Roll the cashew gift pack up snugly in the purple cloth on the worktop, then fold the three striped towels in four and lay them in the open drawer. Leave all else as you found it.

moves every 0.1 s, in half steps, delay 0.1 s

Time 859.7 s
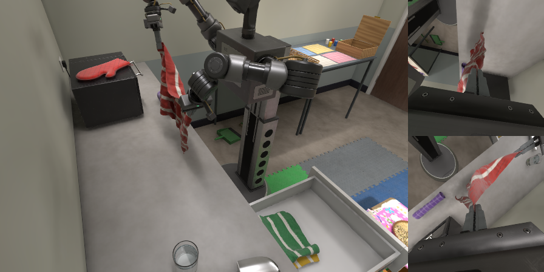C539 R457592523513595471499471404002e472536606 L491632456477583550409500458002e573575412

R504520512508536489500 L511480486488500495500
R504522512507536492500 L509480487488500495500
R504524512507536492500 L510480488488500493500
R502526513508536494500 L511480490488500493500
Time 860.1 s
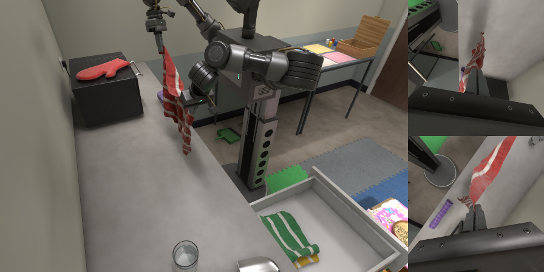C539 R458596525512595473473477407002e468538607 L494628453480588543409500458002e573570415

R502526513510538493500 L510480488488500493500
R502526513510538493500 L509480487488500495500
R504528512508538494500 L509478487487500495500
R504528512508536494500 L510478488486500494500
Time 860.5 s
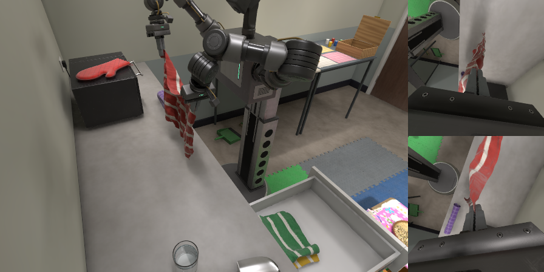C539 R458602527510597476449484416002e465541608 L495624451484592536409500458002e571564418

R502528513508536494500 L511478490486500494500
R503526514508538494500 L510478488488500493500
R502528513508538494500 L510480488488500493500
R504528512510536493500 L509480487488500493500
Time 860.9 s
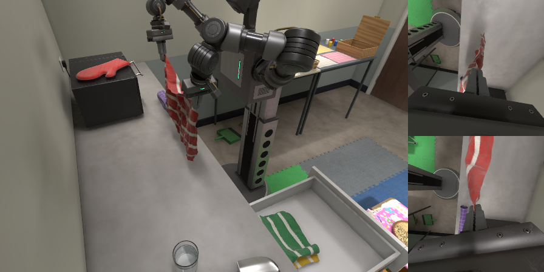C539 R459607530508597479428491431002e462544608 L497620448488595527409500458002e570558422

R504528512510536493500 L509480487487500495500
R503524510508534494500 L508480489489500496500
R503520510506528495500e496504500 L509484491491500495500
R502514508505520497500e498502501 L507488492493500495500
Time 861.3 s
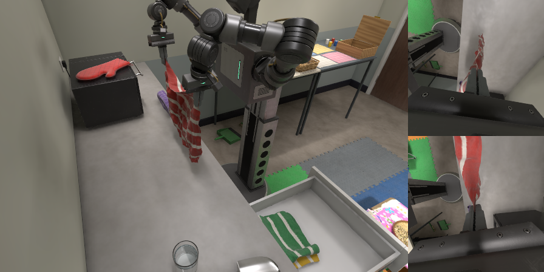C539 R459612532508598483414498450002e459547608 L499616446491598519409500458002e569553426

R501510506504516498500e497502499 L504490496494500496500
R502506504502510499500
hold
hold
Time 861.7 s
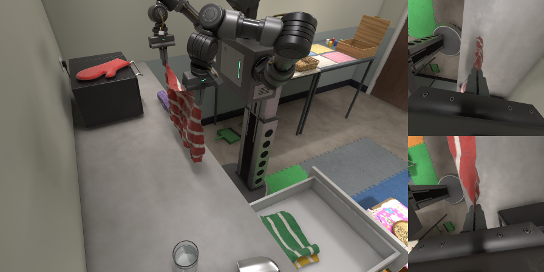C539 R459614533507599484409500458002e459547608 L500615445493598516409500458002e568551428

hold
hold
hold
hold
hold
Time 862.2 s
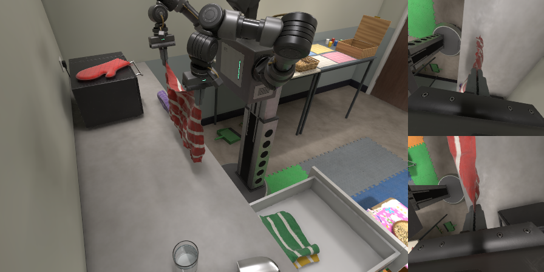C539 R460614533507598484409500458002e459547608 L500615445493598516409500458002e568551428

hold
R500500500
hold
hold
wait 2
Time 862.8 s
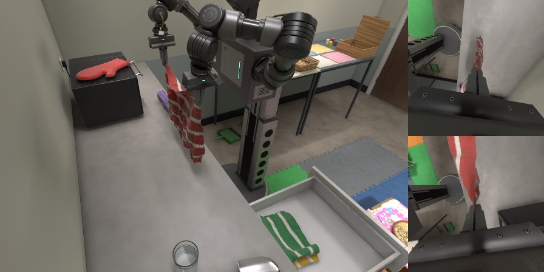C539 R459614533507598484409500458002e459547608 L500615445493598516409500458002e568551428

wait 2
R507500505 L510500502
R516502510502500499500 L520502504499500498500e516496501
R528504515504500498500 L532504506498500496500
R537504522505500497500 L543504510498500496500
